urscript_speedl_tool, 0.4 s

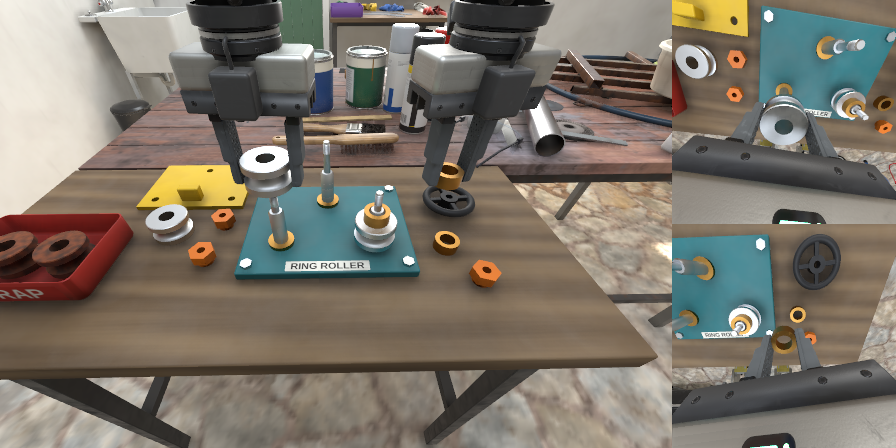R 128 170 271, 0 100 0, 98 0 22, 31. L -77 170 268, 0 100 0, 100 0 -8, 56. Base. Head 0 43. Camera 1099, 0 68 73, 100 0 0

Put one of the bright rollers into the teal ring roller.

speedl(in_tool([0.000, 0.000, 0.000, 0.00, 0.00, 0.00]), a=5) # right
rq_move(255) # right
speedl(in_tool([0.001, 0.001, 0.105, 0.00, 0.00, 0.00]), a=5) # left
rq_move(150) # left
set_base([0.000, 0.000, 0.000])
set_head([0.00, 0.00])
